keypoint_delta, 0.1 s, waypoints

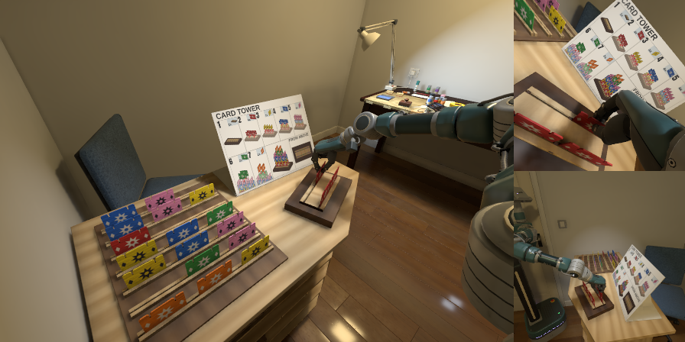R 239 457 693, 0 100 7, -84 -4 53, 0, tips 15 39 124, 24 52 125, 7 52 125, -10 43 56, -22 41 51. Base. Camera 544, 1 56 83, 100 -2 0

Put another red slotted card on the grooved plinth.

R504503508499500486492500491t501512496i498494498m499496498r500500500l500500500 B500500500
